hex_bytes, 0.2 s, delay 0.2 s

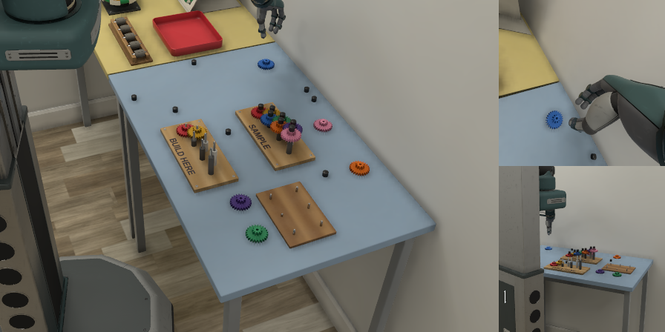R 110 971 1659, 0 100 -1, 65 1 76, 29, tips 15 25 124, 23 69 125, 7 69 125. Base. Camera 1096, 4 67 74, 100 -6 0

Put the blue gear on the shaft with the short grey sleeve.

80980581181380B7F5B2D800800800800800800800800800800800800
